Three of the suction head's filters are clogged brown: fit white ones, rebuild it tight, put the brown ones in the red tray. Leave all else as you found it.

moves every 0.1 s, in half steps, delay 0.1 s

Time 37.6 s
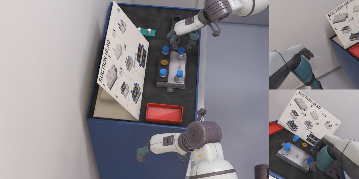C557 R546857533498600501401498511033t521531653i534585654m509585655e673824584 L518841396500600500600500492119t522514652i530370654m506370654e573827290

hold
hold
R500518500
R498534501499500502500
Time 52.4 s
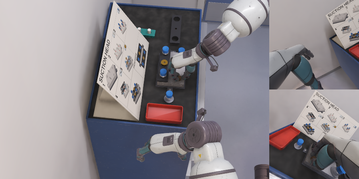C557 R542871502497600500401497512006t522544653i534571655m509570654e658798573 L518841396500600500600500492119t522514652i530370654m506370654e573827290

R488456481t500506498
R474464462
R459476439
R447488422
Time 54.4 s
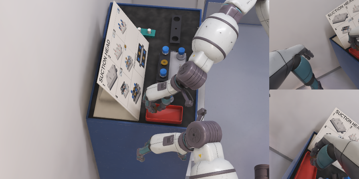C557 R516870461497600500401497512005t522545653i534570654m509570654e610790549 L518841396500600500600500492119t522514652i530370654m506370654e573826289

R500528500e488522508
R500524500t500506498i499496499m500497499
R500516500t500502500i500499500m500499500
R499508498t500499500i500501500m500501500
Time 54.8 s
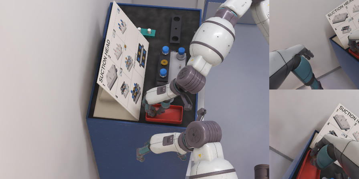C557 R515876461498600500401498512005t522545653i534571655m509570655e608794550 L518841396500600500600500492119t522514652i530370654m506370654e573827290

hold
Rt500499500i500501500m500501500
Rt500499500i500501500m500501500
Rt500497500i500503500m500503500
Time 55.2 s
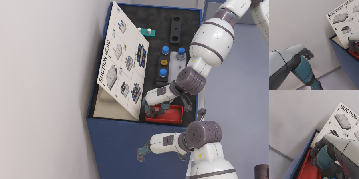C557 R515877461497600500401497512008t522543653i535572655m509571655e608794550 L518841396500600500600500492119t522514652i530370654m506370654e573827290

Ri500503500m500504500
R501498502m500503500
R501480504m500502500
R501458510i499501500
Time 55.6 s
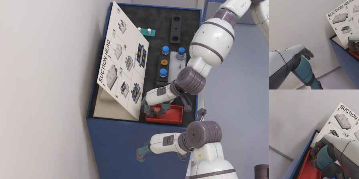C557 R515877461497600500401497512014t521540653i535575655m509575655e608794550 L518841396500600500600500492119t522514652i530370654m506370654e573827290

R505444538t500498500i499503500m500503500
R509446572
R512452601t500498500e570530565
R513460611e573540568
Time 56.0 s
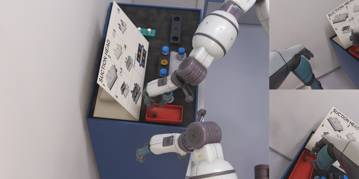C557 R517866471497600500401497511018t521539653i534578655m509577655e620795558 L518841396500600500600500492119t522514652i530370654m506370654e573827289

R513466611e572544564
R513472611e569546556
R513478611e566550553
R514486615e563556550
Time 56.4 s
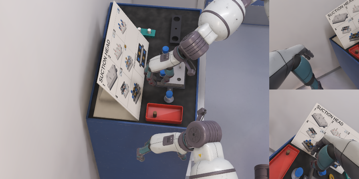C557 R519859494497600500401497511019t521538653i534578655m509578655e635805571 L518841396500600500600500492119t522514652i530370654m506370654e573827289

R514492615e561556544
R515498617e558560539
R514500615e555562536
R514500615e549560531
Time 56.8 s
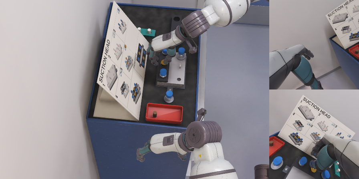C557 R522857518497600500401497511019t521538653i534578655m509578655e647818580 L518841396500600500600500492119t522514652i530370654m506370654e573827290

R514502615e548558527
R516504614e542558523
R514510615
R511514614
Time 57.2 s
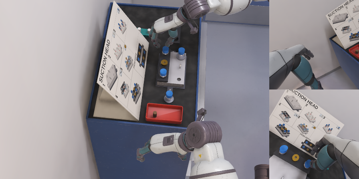C557 R525857542497600500401497511019t521538653i534578655m509578655e657831585 L518841396500600500600500492119t522514652i530370654m506370654e573826289

R500524611
R481530604
R451530588
R429528568
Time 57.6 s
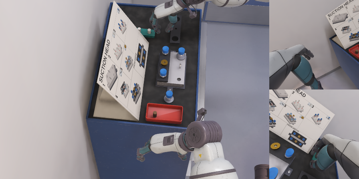C557 R523862565497600499401497511019t521538653i534578655m509578655e658835586 L518841396500600500600500492119t522514652i530370654m506370654e573826289

R430526544
R449528526
R477520513
R493508504
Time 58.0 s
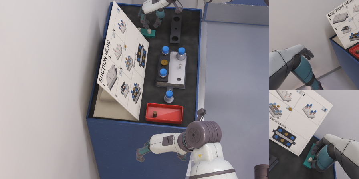C557 R511868573498600500401498511019t521538653i534578655m509578655e651829584 L518841396500600500600500492119t522514652i530370654m506370654e573826289

hold
hold
hold
hold
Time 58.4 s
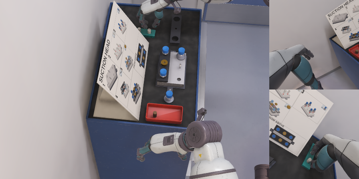C557 R510869574497600500401497511019t521538653i534578655m509578655e651830584 L518841396500600500600500492119t522514652i530370654m506370654e573826290

hold
R499498498
hold
hold
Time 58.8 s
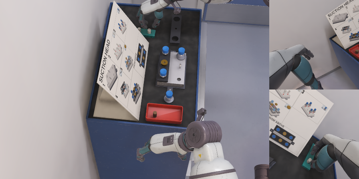C557 R510868573497600500401497511019t521538653i534578655m509578655e651829584 L518841396500600500600500492119t522514652i530370654m506370654e573826289

hold
R501516498499500498500
R501530496t500501500i500497500m500498500e499512502
R501538496t500505500i500494500m500495500e501516504
R500534500m500495500e501516504
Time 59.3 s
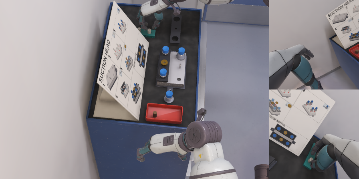C557 R510872573498600500401498511018t521538653i534577655m509577655e651831585 L518841396500600500600500492119t522514652i530370654m506370654e573827289

R500520500t500504500i500494499m500494499
R500508500t500504500i500494499m500494499
Rt500501500i500494500m500495500
R500502500i499500500m500501500
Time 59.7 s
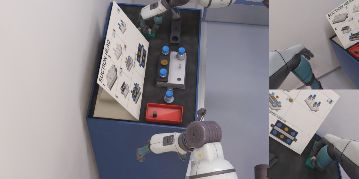C557 R510876573498600500401498511007t521542653i534570655m509570654e651832585 L518841396500600500600500492119t522514652i530370654m506370654e573826290

Rt501506498i499500499m500500499
Rt501508498i499500499
Rt501506498i500498499m500498499
Rt500505499i500496499m500497499
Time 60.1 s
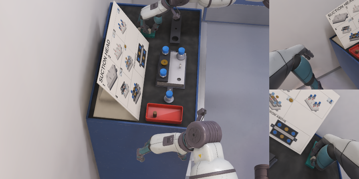C557 R510876573498600500401498511006t522544653i533571655m509571654e651832585 L518841396500600500600500492119t522514652i530370654m506370654e573826290

Ri499495499m500496499
R502500501
Rm500497499
hold
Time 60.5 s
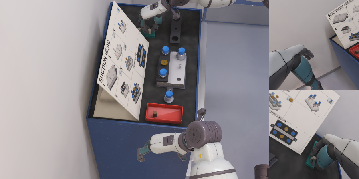C557 R511876573498600500401498511006t522544653i533570655m509570654e651833585 L518841396500600500600500492119t522514652i530370654m506370654e573827289

R500502500
hold
R500492500
R500472500
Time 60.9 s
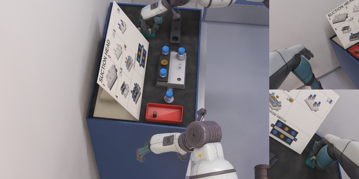C557 R511876573498600500401498511006t522543653i533570655m509570654e651833585 L518841396500600500600500492119t522514652i530370654m506370654e573827289

R507456496
R519452488
R539454476
R562460462
